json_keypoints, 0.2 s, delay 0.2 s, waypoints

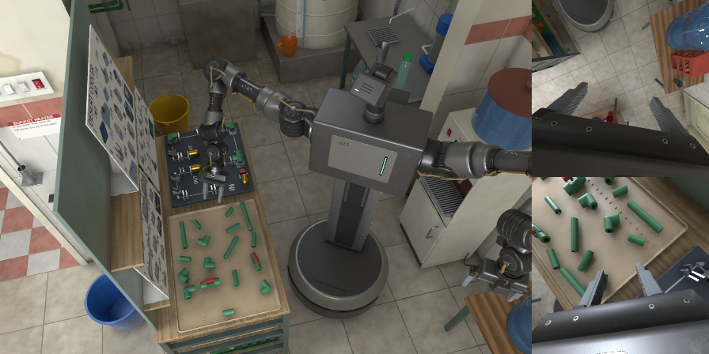R 270 -536 111, 53 5 -85, 9 -100 0, 53. L 419 446 399, 0 0 -100, 0 100 0, 110. Camera 1038 71 1549, -53 -25 -81, -38 92 -3
{"right": {"points": [206.7, -542.1, 212.8, 266.5, -499.6, 111.0, 273.5, -572.5, 111.0]}, "left": {"points": [418.9, 446.1, 518.6, 418.9, 511.2, 398.7, 418.9, 381.2, 398.6]}}

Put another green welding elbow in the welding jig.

{"right": {"points": [268.9, -475.0, 213.5, 317.2, -420.2, 111.5, 340.9, -489.5, 111.7]}, "left": {"points": [419.1, 446.3, 518.6, 419.0, 511.3, 398.6, 419.1, 381.3, 398.6]}}
